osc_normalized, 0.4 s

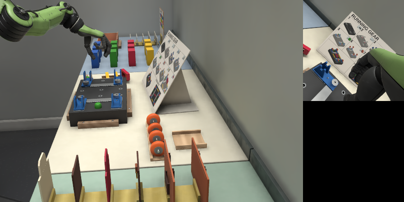R 429 -473 202, 2 -15 -99, 62 -77 13, 35, tips 15 22 124, 24 72 126, 7 72 125, -10 40 66. Base. Camera -748 -1173 566, 85 34 -39, 36 -93 -3

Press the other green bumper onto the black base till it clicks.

[0.000, 0.000, 0.000, 0.000, 0.000, 0.000, 0.26, 0.000, 0.000, 0.000, 0.000, 0.000, 0.000, 0.000, 0.000, 0.000, 0.000, 0.000, 0.000, 0.000, 0.000, 0.055]
